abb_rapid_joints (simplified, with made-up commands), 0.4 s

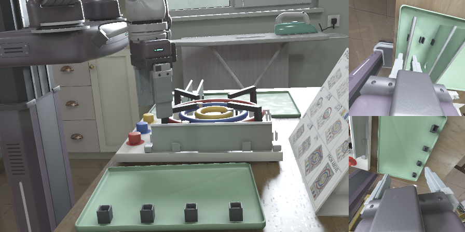R joints 37 29 13 128 -1 10 -64, 292 -361 201, 0 0 -100, 48 -88 0, 94. L joints 57 17 67 91 -1 5 31, 206 414 97, 0 0 -100, 100 -6 0, 24. Torso joints 778. Base. Camera 416 -1059 383, -12 95 -28, 99 10 -7
T_ROB_R: MoveAbsJ [36.6,28.6,13.2,128.4,-0.8,9.7,-64.5], v10, fine, tool0;
T_ROB_R: g_MoveTo 93.9;
T_ROB_L: MoveAbsJ [57.0,16.8,66.7,91.1,-1.1,5.2,30.8], v10, fine, tool0;
T_ROB_L: g_MoveTo 23.7;
Set_torso [778.4];
Set_base [0.0,0.0,0.0];

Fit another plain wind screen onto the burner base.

T_ROB_R: MoveAbsJ [36.6,28.9,12.6,128.8,-0.8,9.7,-64.5], v10, fine, tool0;
T_ROB_L: MoveAbsJ [56.9,20.3,69.7,86.0,-1.3,3.6,31.2], v80, fine, tool0;
